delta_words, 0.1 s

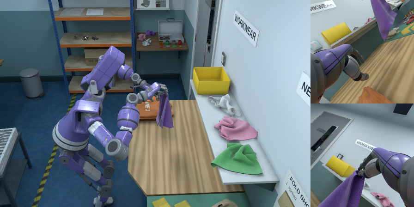R 59 849 1388, 73 53 43, 46 -85 27, 0, tips 15 39 125, 22 54 127, 4 53 127, -12 47 121. L 5 1139 1742, 41 87 -29, -71 50 50, 41, tips 16 -19 125, 21 -74 126, 4 -75 125, -13 -75 121. Base. Camera 2141, 0 56 83, 100 -1 0

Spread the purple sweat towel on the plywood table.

R right 8 down 1 near 19 ccw 2t506543475i496473486m500484491r500500500 L left 1 away 2 open 1t500500500i500500500m500500500r500500500
